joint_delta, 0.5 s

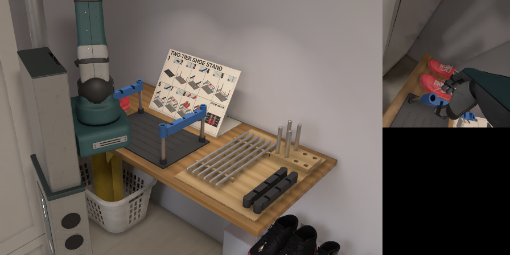R joints -73 7 140 1 -21, 176 380 219, 19 -12 -97, 0 99 -12, 39, tips 15 20 125, 24 74 126, 6 74 125. Torso joints 698. Base. Camera -290 -1240 929, 43 76 -48, 88 -48 2

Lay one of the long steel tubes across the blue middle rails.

R632451558517369480t500510500i500491499m500490500 B500500500
